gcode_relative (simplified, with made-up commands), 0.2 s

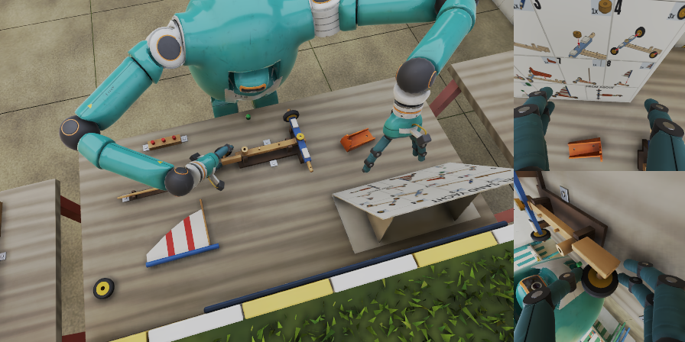R 335 -153 858, -52 54 -66, 17 -70 -70, 54, tips 0 -33 147, 12 43 147, -12 33 149. L 543 270 1006, 42 0 -91, 0 -100 0, 126, tips 0 75 145, 12 -74 147, -12 -74 147. Base. Camera 769 -159 1715, -38 10 -92, 26 96 0

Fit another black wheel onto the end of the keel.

T1 G91 G1 X4.4 Y-0.3 Z0.0 A0.0 B0.0 C0.0 S38.4
